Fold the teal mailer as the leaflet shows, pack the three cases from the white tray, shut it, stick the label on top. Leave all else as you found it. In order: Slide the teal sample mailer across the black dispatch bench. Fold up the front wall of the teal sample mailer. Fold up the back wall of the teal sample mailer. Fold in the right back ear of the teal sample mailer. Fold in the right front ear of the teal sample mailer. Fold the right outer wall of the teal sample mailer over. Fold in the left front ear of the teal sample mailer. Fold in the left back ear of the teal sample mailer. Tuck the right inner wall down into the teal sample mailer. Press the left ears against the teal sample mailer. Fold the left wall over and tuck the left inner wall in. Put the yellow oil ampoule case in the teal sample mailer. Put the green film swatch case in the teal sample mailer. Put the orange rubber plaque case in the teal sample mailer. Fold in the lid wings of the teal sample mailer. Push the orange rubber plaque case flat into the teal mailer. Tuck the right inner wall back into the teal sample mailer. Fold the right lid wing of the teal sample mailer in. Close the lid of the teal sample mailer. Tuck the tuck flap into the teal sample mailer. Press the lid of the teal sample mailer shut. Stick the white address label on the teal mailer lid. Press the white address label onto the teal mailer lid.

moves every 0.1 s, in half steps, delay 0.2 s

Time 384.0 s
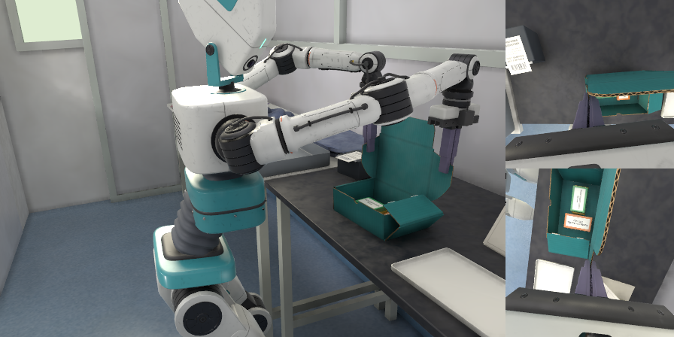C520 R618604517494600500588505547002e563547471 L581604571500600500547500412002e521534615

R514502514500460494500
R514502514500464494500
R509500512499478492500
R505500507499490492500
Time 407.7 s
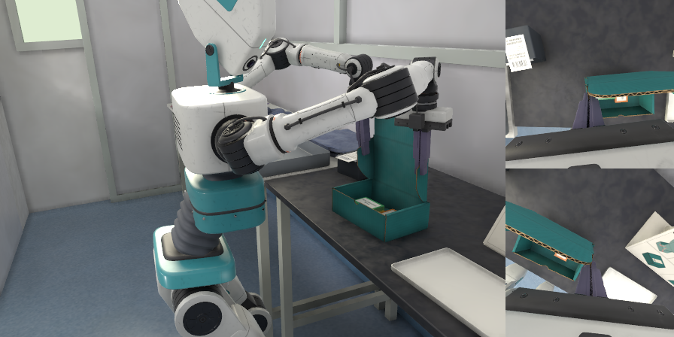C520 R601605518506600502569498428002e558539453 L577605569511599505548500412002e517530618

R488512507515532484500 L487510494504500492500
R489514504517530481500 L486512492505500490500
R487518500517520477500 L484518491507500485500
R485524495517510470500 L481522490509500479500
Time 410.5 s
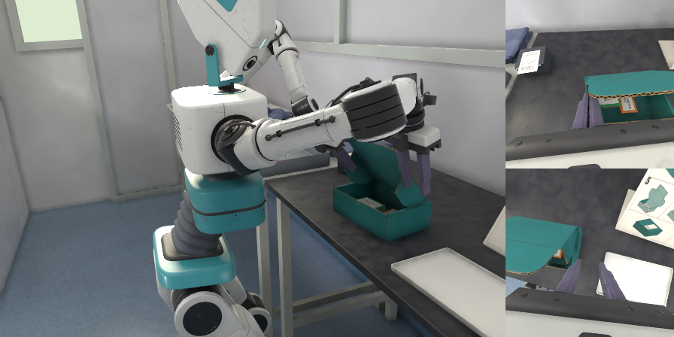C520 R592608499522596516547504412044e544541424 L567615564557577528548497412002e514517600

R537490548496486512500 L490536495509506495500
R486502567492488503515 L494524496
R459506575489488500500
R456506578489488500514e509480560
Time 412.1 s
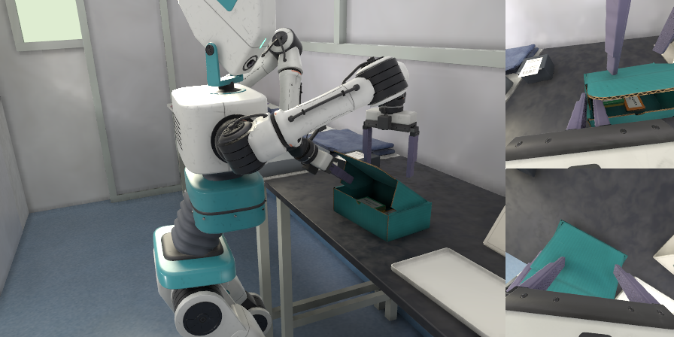C520 R587611541500600501572500430120e559536471 L564623563571561535544500410014e520523585

L482496492495500510500
L457494482490500519500
L447492477487502524500
L446492480488502526500
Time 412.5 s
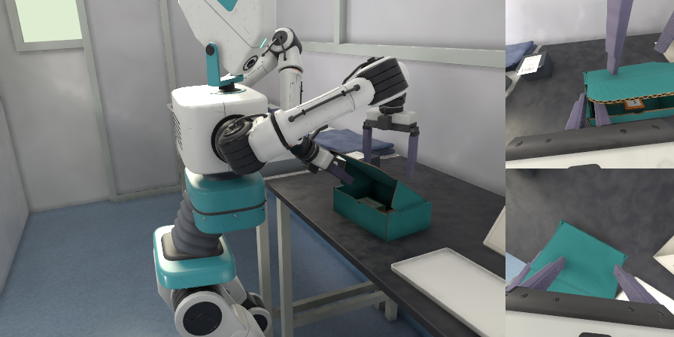C520 R587611541500600501572501430120e559536472 L563624562568565533544500410018e519522587

L452494513491500522500
L460498553492498518505e470484579
R497508499 L465496562491500516500
R494516496 L465490549492500518519
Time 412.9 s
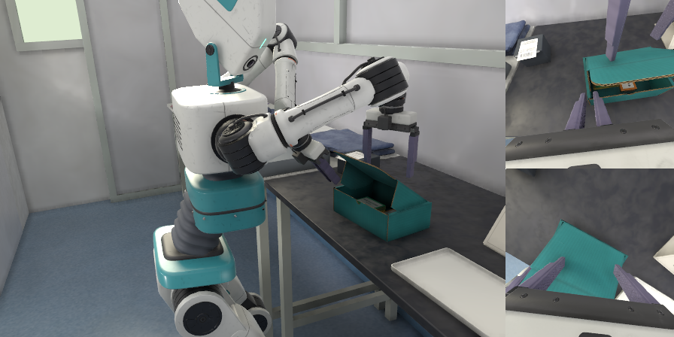C520 R587611541500600501572501430120e559536472 L553622559557577527543500410018e516519598

R486532492 L466482523491498522500
R481548490 L468474499490500525513
R483556489 L469470484488500526500
R486556492e506514498 L469470479488500526505
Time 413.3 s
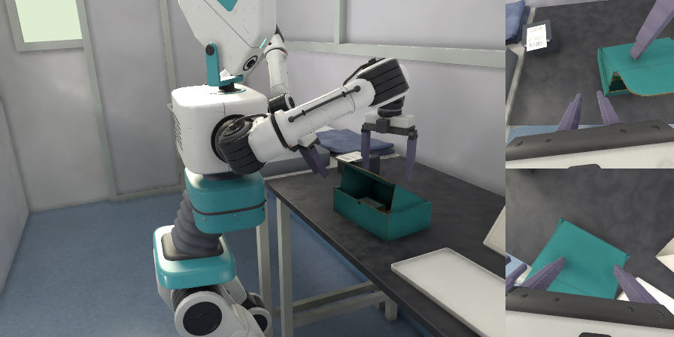C520 R585614541500600501572501430120e560537470 L544619570544587521544500410037e507516616

R493540494e503506501 L489482459492500518500
L516500432496500508505
L529510417
L531510416500498500505e543502414
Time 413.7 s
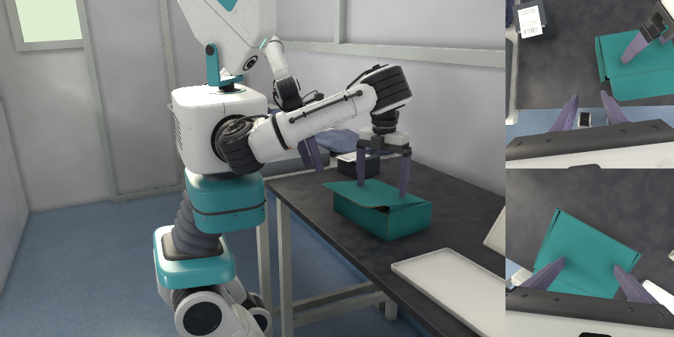C520 R582625539500600501571500430120e561540469 L538614565529595514543500410055e504517621

L531510416
L532508414499500498505
L532508414
L530510419
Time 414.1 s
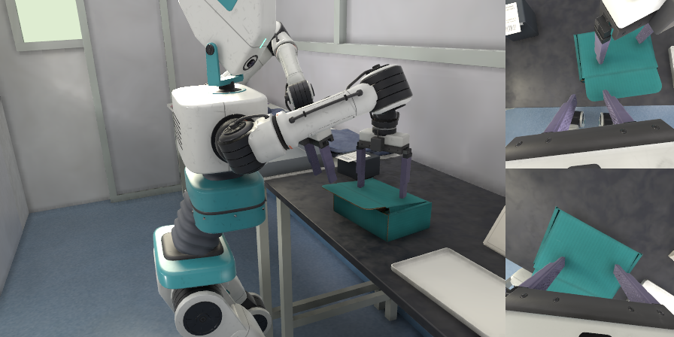C520 R582625539500600500571500430120e561540469 L545616546527595514544501410065e514518603

L520506446
L508502480
hold
L501500502
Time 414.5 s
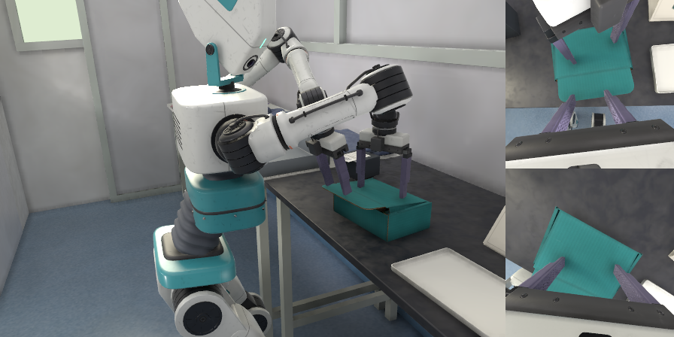C520 R582625539500600501571501430120e561540469 L550617530527595515544501410070e520522587

hold
hold
hold
L501500502
hold
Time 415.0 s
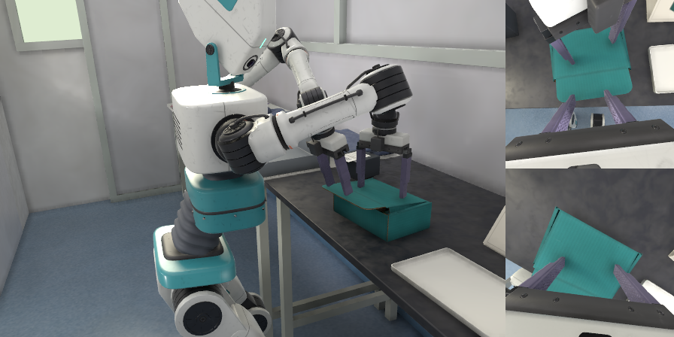C520 R582625539500600500572500430120e561540469 L551617530528595514544500410070e519522588

hold
R505500507 L503530501498500505500
R511500519501500502500 L504556500495500510500
R529502543505500502500 L502548499494500513500
R542502563508500504500 L500528500493500511500
R548500572510500503500 L500518500491500512500
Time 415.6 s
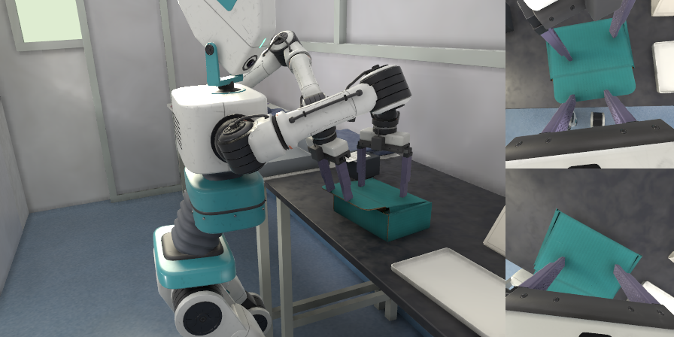C520 R584625541499600501572501430120e561541471 L551623530524596512544500410070e522526588

R546504568510498505500 L500518500492500514500
R530520540513498506500 L500534500492500518500
R511532513517500506500 L500552500491500521500
R503524501 L500564500490500519500
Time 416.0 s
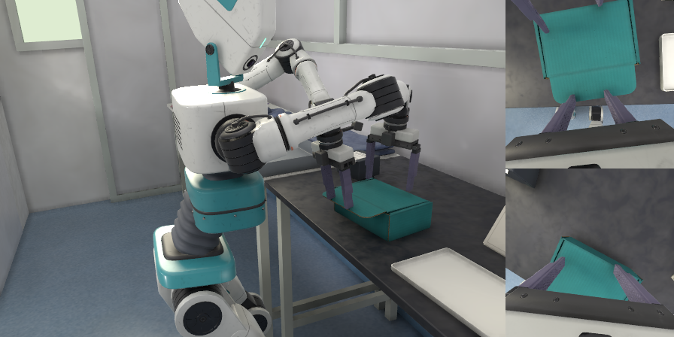C520 R593625555496600507572508431120e562548484 L551628530515599507544500410070e525531592

R499524498508500504500 L497570499493500515500
R501518497514500510500 L501544502495500510500
R500512496527498516500 L504508500497500503500
R500508494530498519500 L510486503
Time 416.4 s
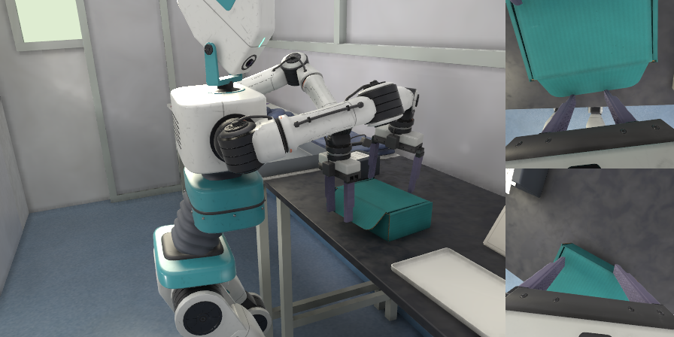C520 R595627557494599514572513432120e563550482 L551638530503600501544500410070e530542595

R498504494528500518500 L512478504
R494498496517500513500 L518472508
L525468510
L530468512
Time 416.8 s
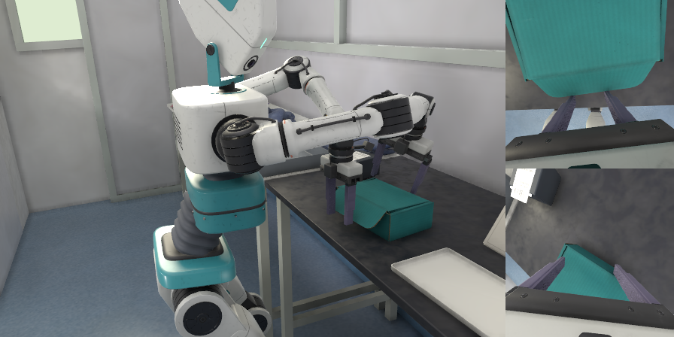C520 R596626556486594532570532436120e565555472 L551640530499600500544500410070e530543596

L530470512
L528472513
L530472512
L530470512
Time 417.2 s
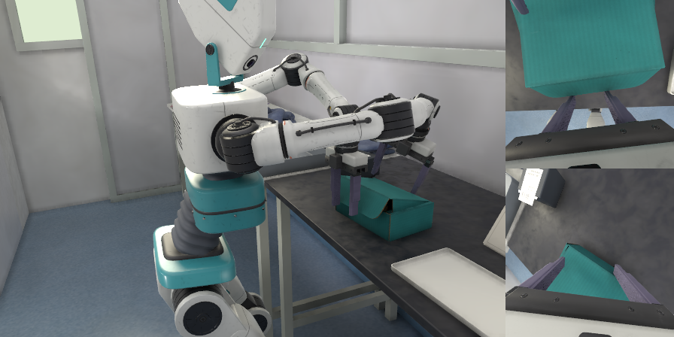C520 R596626556484593534570535438120e565556471 L555634532499600500544500410070e529541598

R493504498 L530472512
L531480514
R493506498 L531486514
R493512498 L521492509
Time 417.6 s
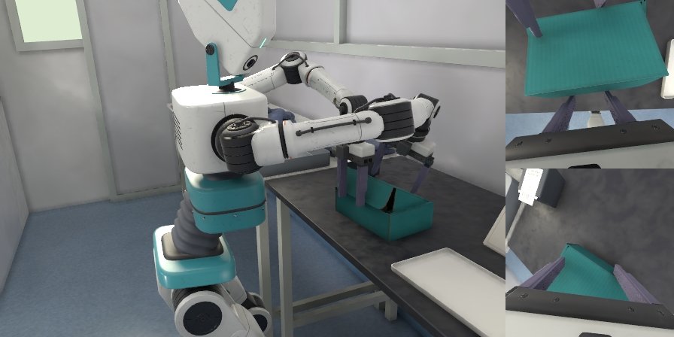C520 R596626556484593534570535438120e565556471 L560628535499600500544500410070e528540599

R491520499
R493528498
R493534498
R492534496 L507496502
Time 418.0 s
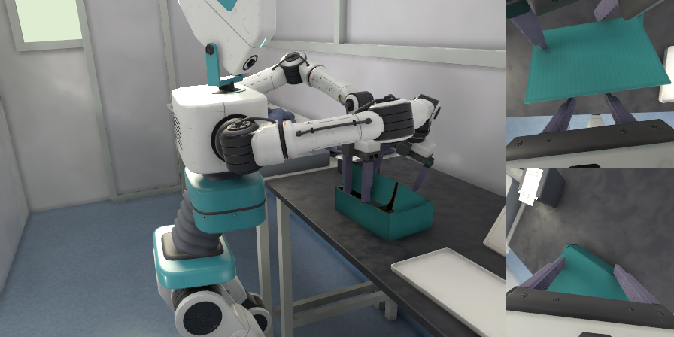C520 R596626556484592535570536438120e565557470 L564627536499600500544500410070e528541600

hold
hold
hold
hold
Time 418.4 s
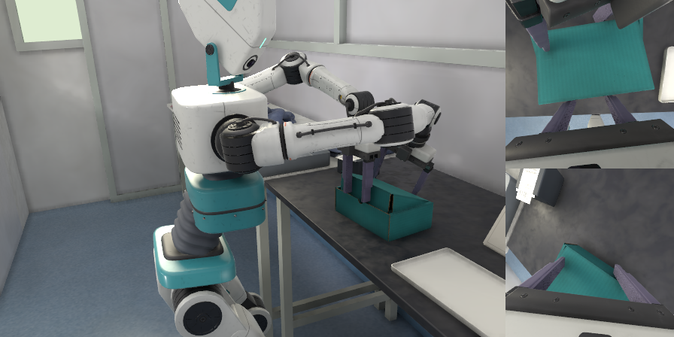C520 R596630556483592536569537438120e565559470 L564627536499600500544500410070e528541600

hold
R495516498 L485482499507498485500
R495524498 L465466498515498471500
R495528498 L454458496517500466500
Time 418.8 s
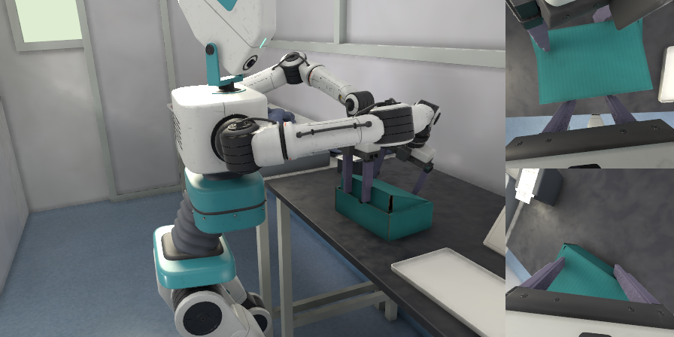C520 R596630556483592535569537438120e565559470 L564626536501600500544500410070e528541600

R495524498 L459464498516500469500
R497502497 L495486510514500474500e474452469
R497478497 L535508521511500479500
R500458500 L555518527510500481500
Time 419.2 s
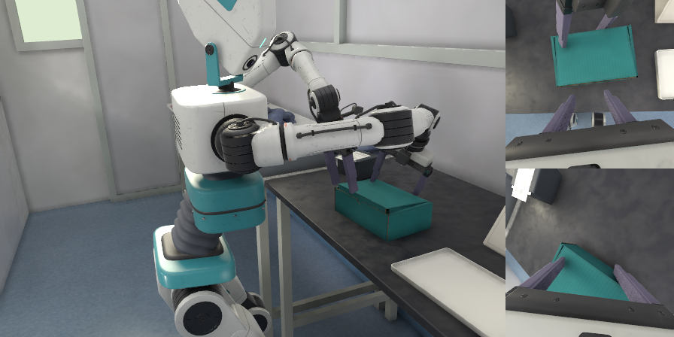C520 R595633556483592535569537438120e565560471 L555618536525596512544500410070e521525596

R500452500 L552518526510500481500
R500464500 L531522514506500487500
R499474498 L510528505
R500480500 L501532502
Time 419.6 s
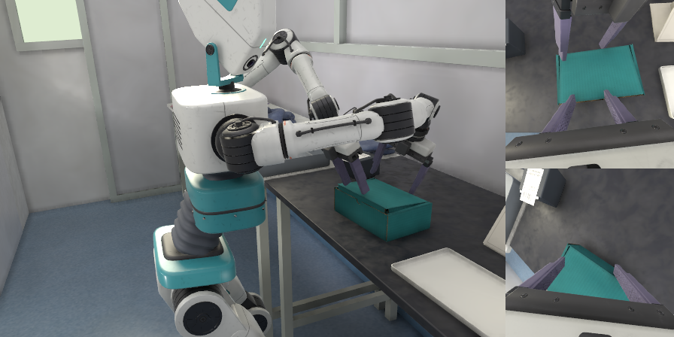C520 R595624556483592534569536437120e565557470 L566622541539590519544500410070e520523591

R500482500 L500530500
R500488500 L500520500
hold
hold
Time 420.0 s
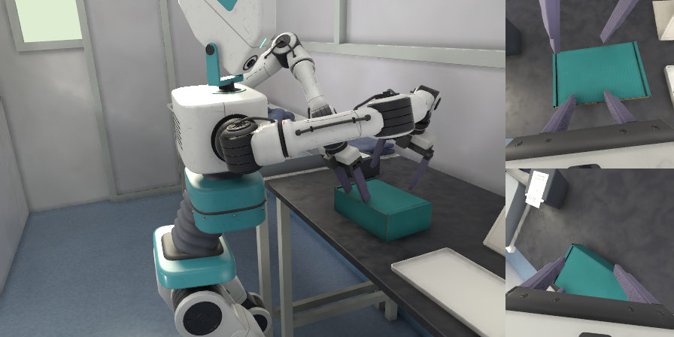C520 R595620556483592534569536437120e565554470 L566628542539590519544500410070e522526589

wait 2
R502498482499490496469 L501490502500502500460
R504494464497478492460 L501476504500502500460
R504492454498470490460 L502468506501502502460
R504492452498468490460 L502474512501502502460
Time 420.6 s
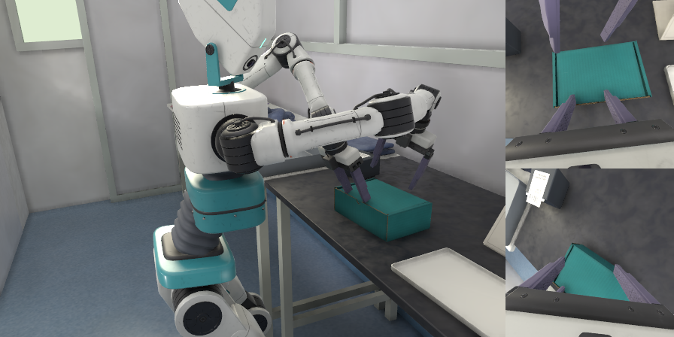C520 R595620554483593533571535439120e565554470 L566628542540590519544500410070e522526589

R507492449497468491468 L504486522501502504467
R506490447496466489500e495486474 L504494533504500505500
R506490447496464489500e492484473 L505500537504500505500
R505490445496464489500 L505500537504500505500
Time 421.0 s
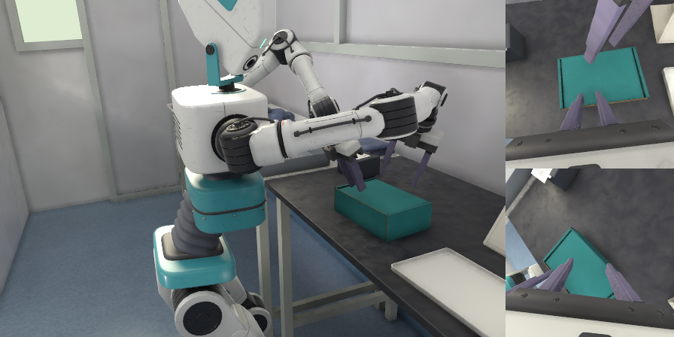C520 R596618544483595528586528457080e564553464 L567622545539590519542501409023e520524593

R507492444496466489500 L502500535504500505500
R505492445497466491500 L502500535504500505500
R506490447497464491500 L502500535504500505500
R508490446496464489500 L505500537504498505500
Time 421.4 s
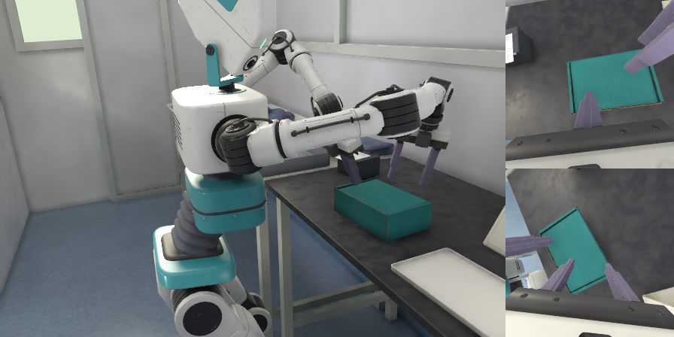C520 R597616533485596522596520479075e563550457 L568622552536591522542505410000e520524598

R508490446498466488500 L505500537504498505500
R506490447498466490500 L504498535504500505500
R508492446496464489500 L504498535506500504500
R508492446496464489500 L504500535e494496513
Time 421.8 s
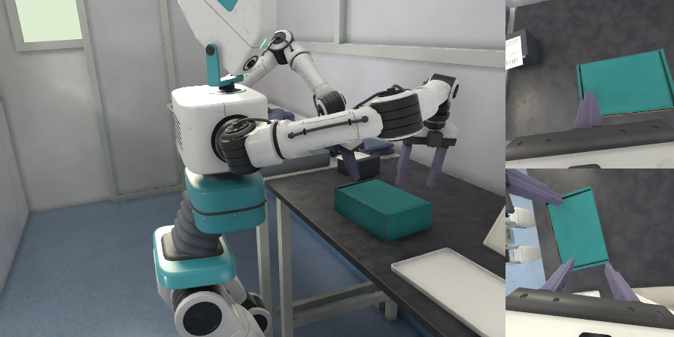C520 R599614520489598516599510508075e561549450 L569622561532592525543510410000e519524603

R508490446496466489500 L503510526503500503500e498500507
R507490450497468491500 L502518516
R503494469498480494500 L500524506
L501524502
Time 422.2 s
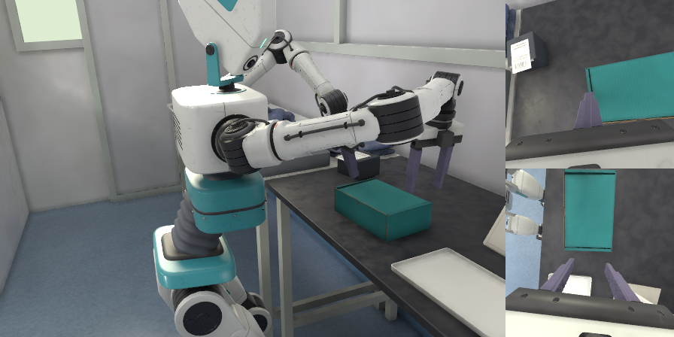C520 R601612508494599511594502534075e558549442 L570623568529592527542513410000e518524606

L500524500
L500522500
L500522500
hold
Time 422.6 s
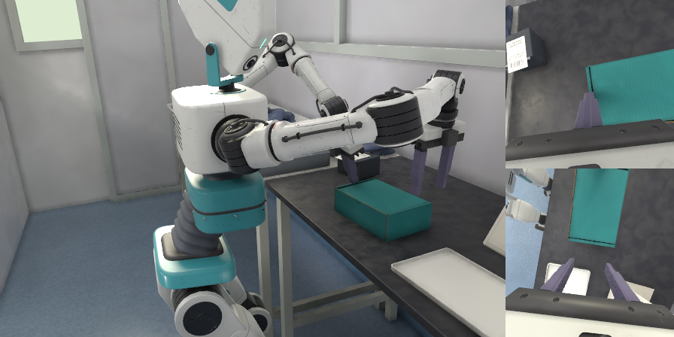C520 R601611504496599510590500543075e557549439 L570627568529592528542514410000e520526606

hold
hold
hold
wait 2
R505502502
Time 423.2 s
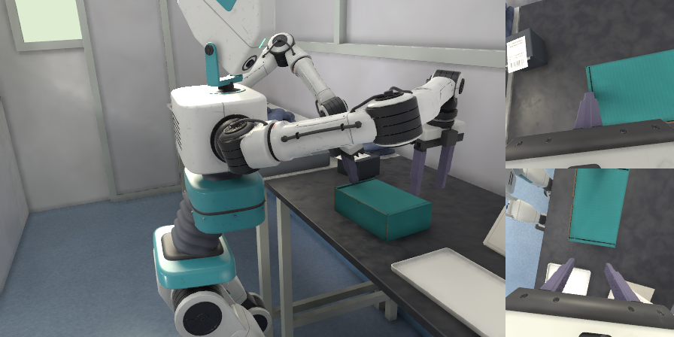C520 R601611504496599510591500542075e557549439 L570627568530591528542514410000e520527606

R507502502
hold
hold
hold
L499488503
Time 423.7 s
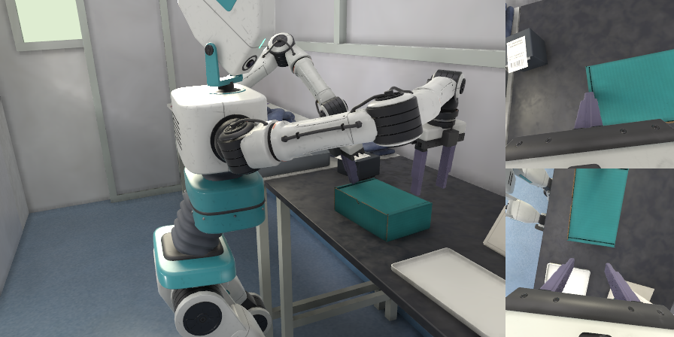C520 R601611504496599510591500542075e557549440 L570627568530591528542514410000e520527606

L500460504501502502531
R500500500 L502458523506512500500
L499478543513524500540
L498492554515530499540
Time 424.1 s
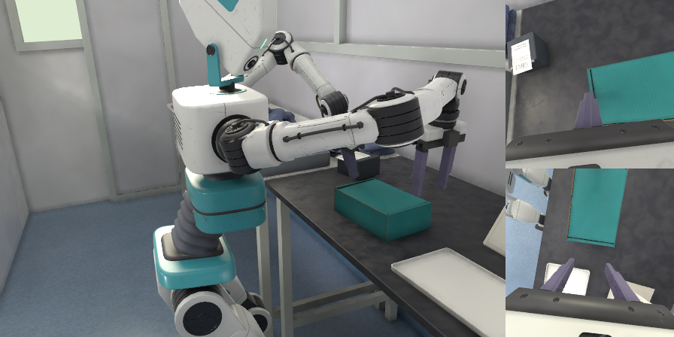C520 R602611504495599509591500542075e557549440 L570622569529591528541515410000e518525607

L499494556516530498540
L499492556518532496529e472482529
L499492556518532498500e471484530
L500492558518532498500e471496543
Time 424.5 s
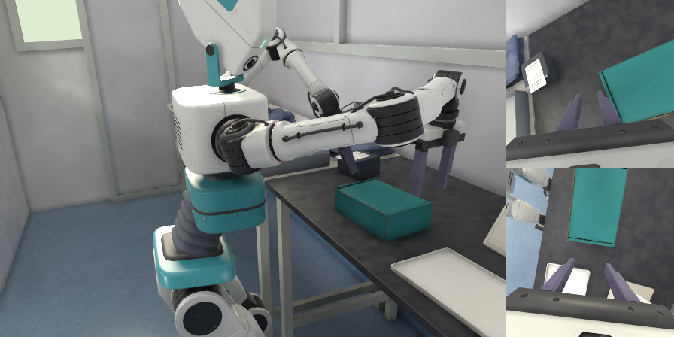C520 R602611504495599510591500542075e557549440 L570620581537587531520525405046e513522614

L500494558516532498500e472516562
L500494558516532498500e472532574
L499494556518532498500e469542578
L499494556518532498500e462546576
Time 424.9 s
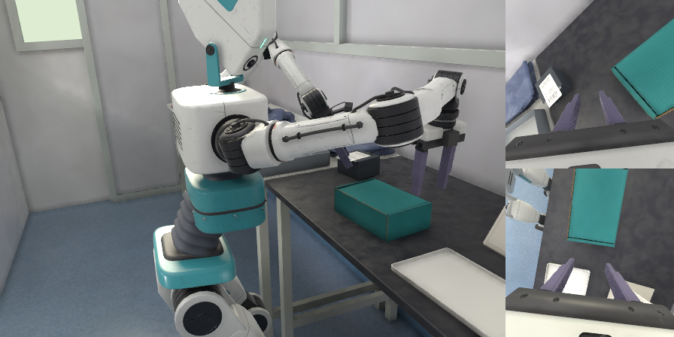C520 R602611504495599510591500542075e557549440 L570618594547583532497537407046e506521624

L499494556518532498500e455548574
L499494556518530498500e448552574
L499494556516530498500e440556569
L499494556516532498500e431552562
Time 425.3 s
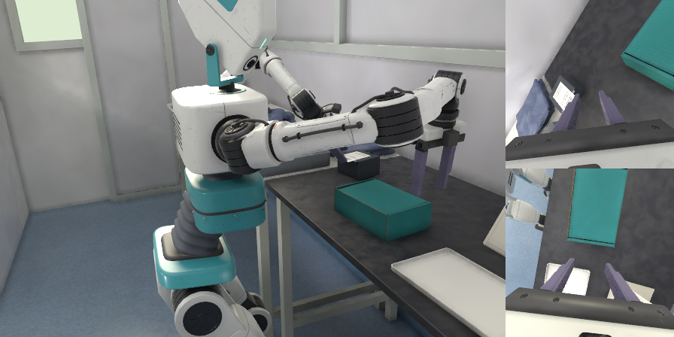C520 R602611504495599510591500542075e557549440 L569617606556577530475550417046e498531642

L498494554518532498500e428550554
L498494554518532498500e425556547
L498494554518532498500e418558543
L499494556518532498500e416550533
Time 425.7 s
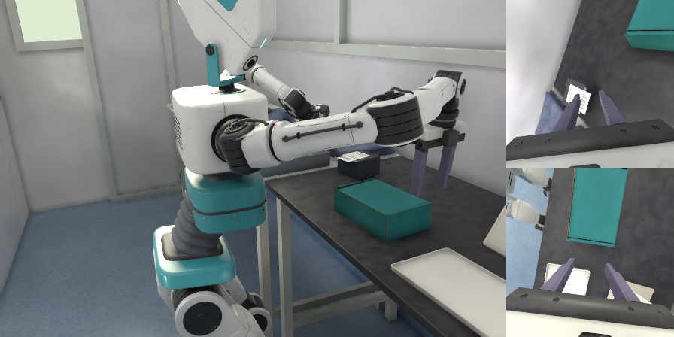C520 R602611504495599510591500542075e557549440 L569615618564573525458560432046e483543656

L498494554518532498500e419546523
L498492554518532498500e421544516
L497494550516530498500
L498498530510520498500
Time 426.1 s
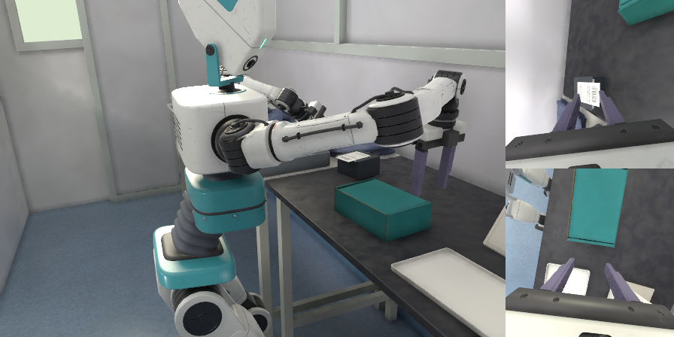C520 R602611504495599510591500542075e557549440 L569614628570569519446568450046e465554663

hold
hold
hold
L500500500
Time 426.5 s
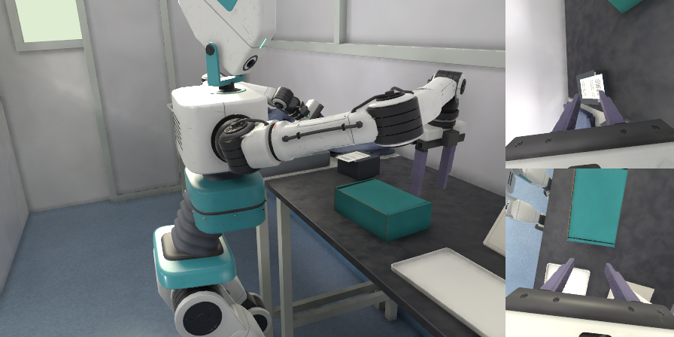C520 R602611504495599510591500542075e557549440 L569613635573567514441572464046e455559664

hold
L505516502
L515546505
L524564506
L528562507500502500500e532514501
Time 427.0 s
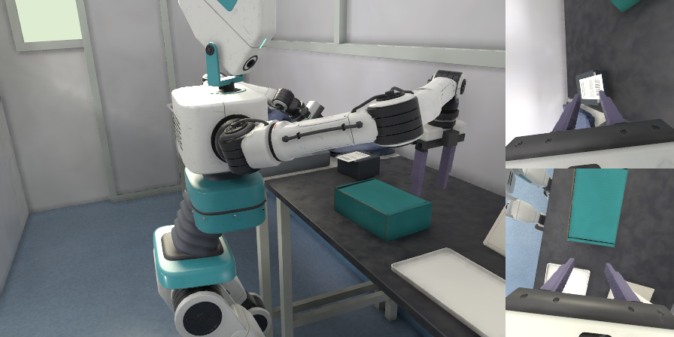C520 R602611504496599510591500542075e557549440 L569614635573567514441572464046e456559664

L528550507
L525534506
L520520503500500500460
L503498497500500500460
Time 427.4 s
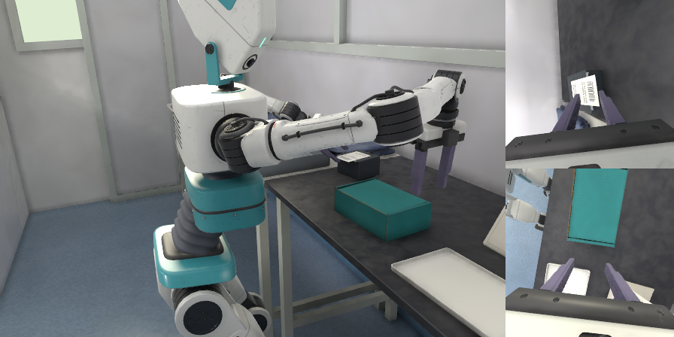C520 R601611504496599510591500542075e557548440 L575628637573567513440572465046e463561664

L492486495499500498460
L490484495
L495488498500500500468
hold
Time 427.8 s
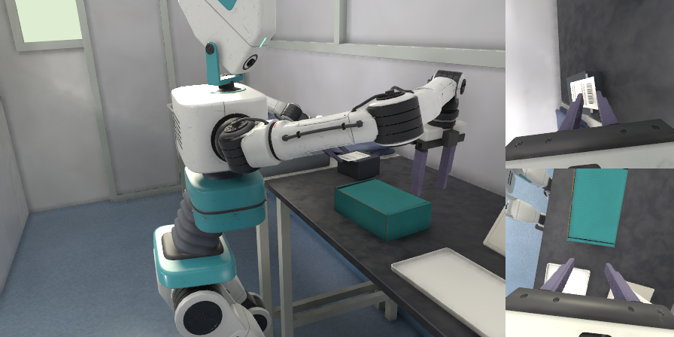C520 R601611504496599510591500542075e557549440 L575628636573567513440572464021e465562664

hold
hold
hold
hold
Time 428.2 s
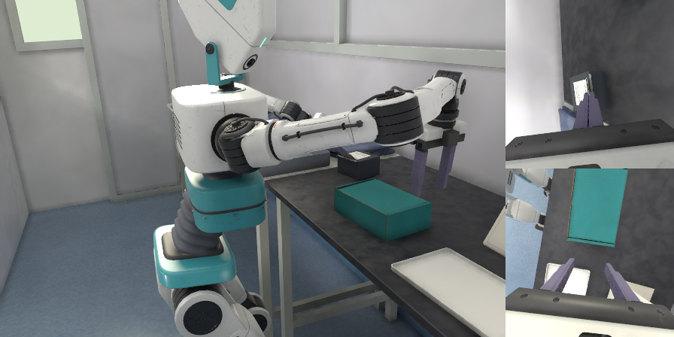C520 R602611504496599510591500542075e557548440 L576626636574566513441573465000e464561664

hold
L495484498
L493456498
L490420497
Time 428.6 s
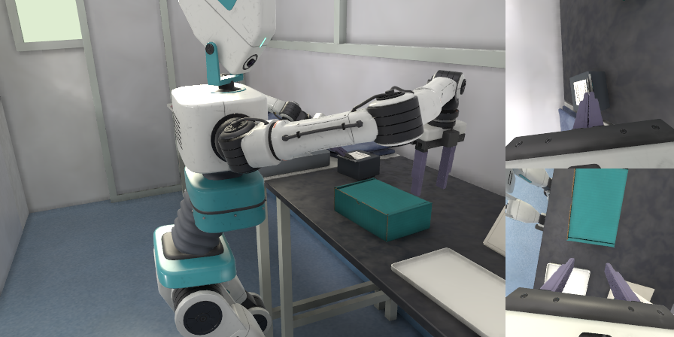C520 R602611504495599510591500542075e557549440 L576626636574566513441573465000e464561664

L492402495
L495410474500500500500e500470496
L500428447502502499500e523466494
L505446421503502497500e547462489
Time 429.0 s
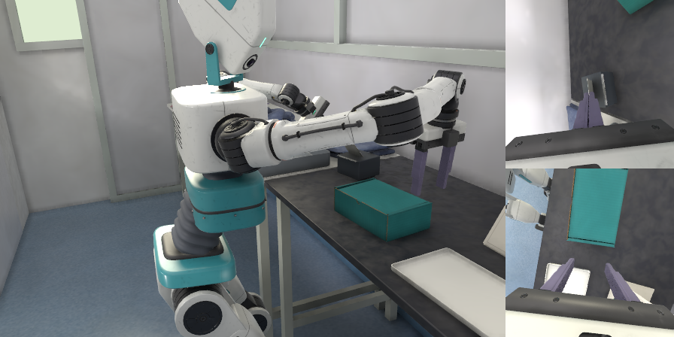C520 R602611504495599510591500542075e557549440 L574608635573567513440572464000e460558664

L508462405503502497500e566456482
L511472398502502495500e575454477
L510478394500502496500e582454468
L509482392500504496500e587456458
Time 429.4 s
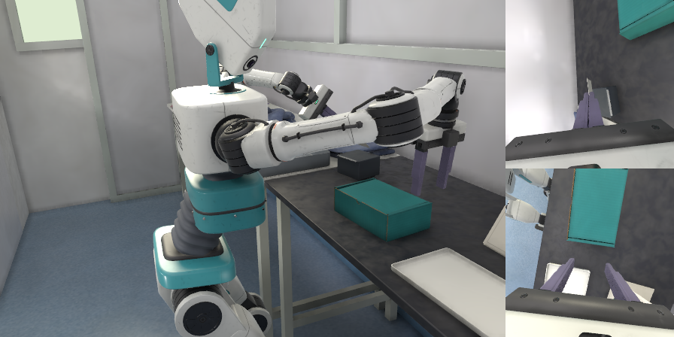C520 R602611504496599509591500542075e557549440 L575597617575565513441574467000e469550662

L509490392502504495500e590458448
L509496392502504495500
L509500392502504495500
L509504392
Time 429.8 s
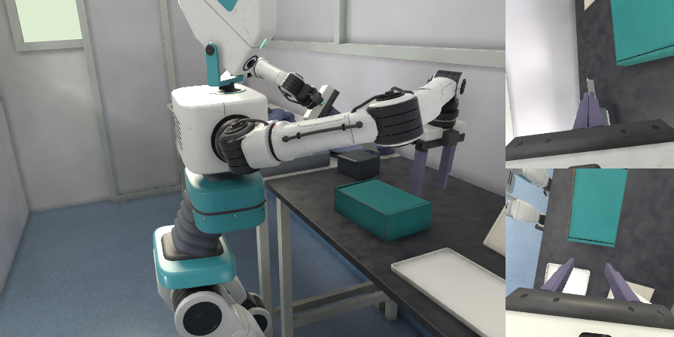C520 R602611504496599509591500542075e557549440 L577594596577562512443576469000e488540652

L509510392500504496500e585482411
L508518395502504495500e578488405
L508522395502504495500e572498401
L509528397502504495500
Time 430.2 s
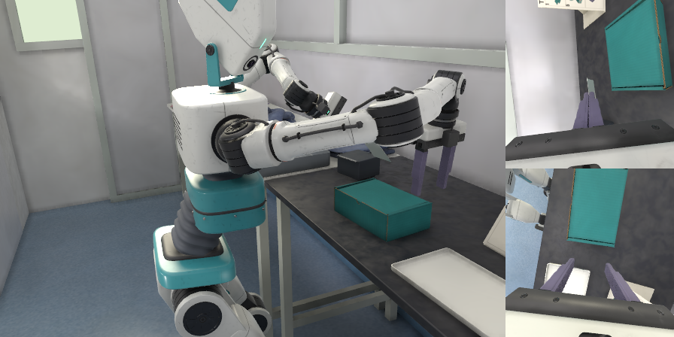C520 R602611504496599509591500542075e557549440 L579596570580559512445579471000e508535635

L509532397
L508538399501504497500
L507538408500504496500
L503524445
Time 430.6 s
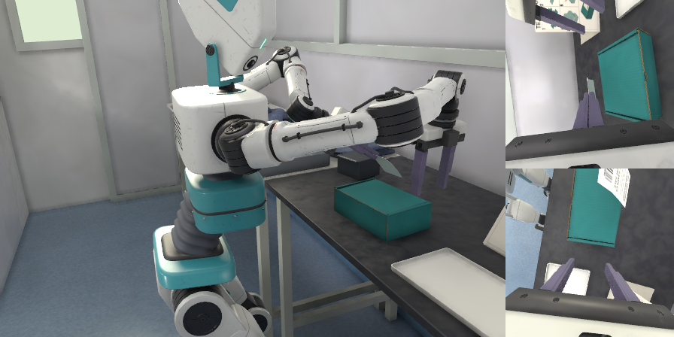C520 R602611504496599509591500542075e557549440 L581602547581557511447581474000e523537612

L501508480
L500500500500502500500
hold
L500504500
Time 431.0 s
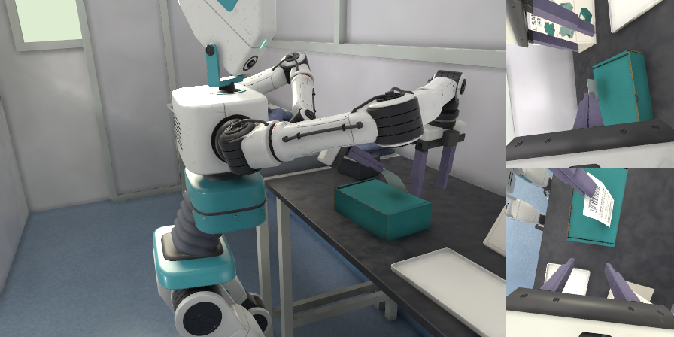C520 R602611504496599509591500542075e557549440 L581606536583555511448582475000e528541599

L497526499
L490550497
L483558494e512526474
L477556489
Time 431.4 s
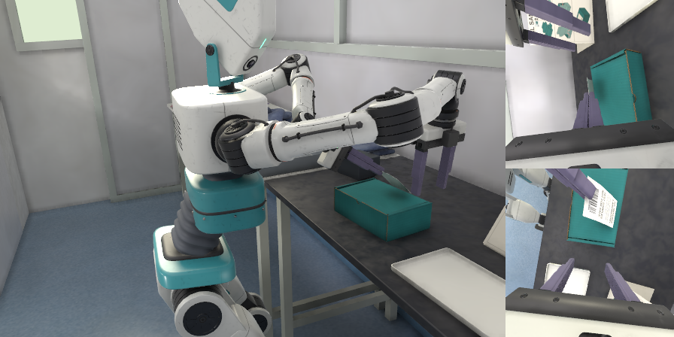C520 R602611504496599510591500542075e557549440 L581610536583556510448582475000e529542599

L479552489
L485544493500500500510
L493524498500500500508
L498506501500500500513
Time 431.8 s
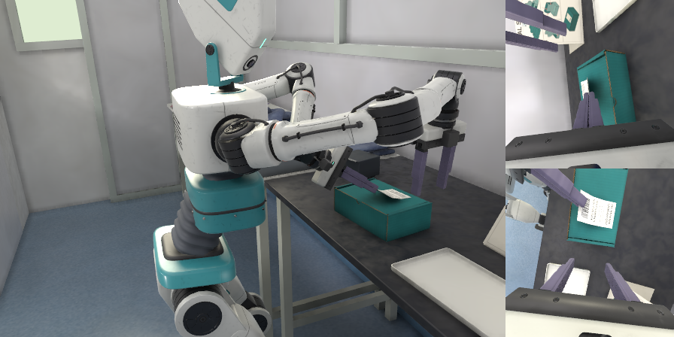C520 R602611504496599510591500542075e557549440 L577622534583555510448582475000e531548593

L500498500
L496494500
L478482498
R499500503 L458470496500500500508
